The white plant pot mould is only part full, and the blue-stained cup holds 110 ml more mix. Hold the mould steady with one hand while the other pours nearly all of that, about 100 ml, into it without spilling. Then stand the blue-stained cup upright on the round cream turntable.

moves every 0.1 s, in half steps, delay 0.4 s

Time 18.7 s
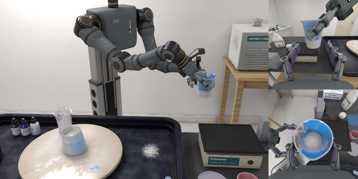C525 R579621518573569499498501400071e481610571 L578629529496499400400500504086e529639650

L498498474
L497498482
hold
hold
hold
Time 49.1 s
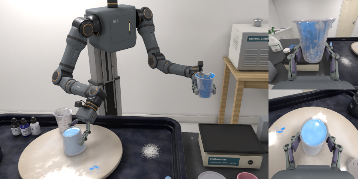C525 R430664480458557429414500552077e398633580 L577629516496498400400503504064e532633639

hold
hold
hold
hold
hold
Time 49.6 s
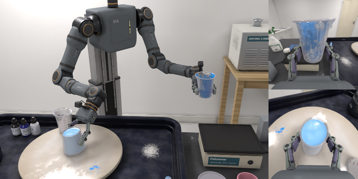C525 R430665480457557429414500552077e399633580 L577629516496498400400503504064e532633639

hold
hold
hold
hold
hold
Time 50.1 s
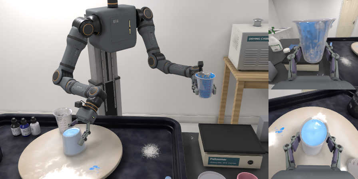C525 R430665480457557429415500552077e399633580 L577629516496498400400503504064e532633639

hold
hold
hold
hold
hold
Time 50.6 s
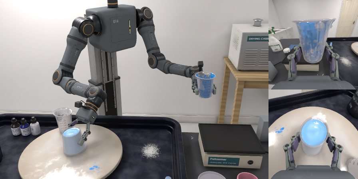C525 R430665480457557429415500552077e399633580 L577629516496498400400503504064e532633639

hold
hold
hold
hold
hold
